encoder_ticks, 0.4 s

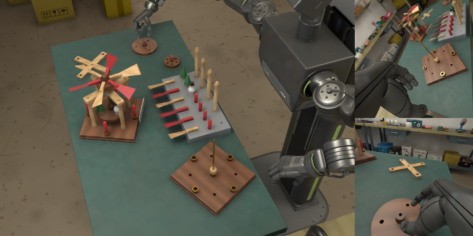R joints 59 84 -90 47 165 -60 -48, 418 -617 49, 8 57 -82, 99 -14 0, 20, tips 13 17 104, 12 62 106, 5 36 62, -9 34 55, -18 33 50. L joints 64 123 -50 129 134 -64 -38, 295 370 265, 0 0 -100, -71 70 0, 36, tips 12 -15 104, 18 -63 105, 3 -64 105, -10 -64 102, -23 -66 92. Torso joints 666. Base. Camera 764 866 1233, -21 -62 -75, -94 33 -1
2725,3008,1024,2583,3926,1361,1504,20,13,17,104,12,62,106,5,36,62,-9,34,55,-18,33,50,2776,3451,1475,3515,3568,1325,1618,36,12,-15,104,18,-63,105,3,-64,105,-10,-64,102,-23,-66,92,666,0,0,2048

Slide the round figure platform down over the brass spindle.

2724,3013,1024,2595,3925,1368,1506,20,13,17,104,12,62,106,5,36,62,-9,34,55,-18,32,50,2776,3451,1475,3515,3568,1325,1617,36,12,-15,104,18,-63,105,3,-64,105,-10,-65,102,-23,-66,91,666,0,0,2048
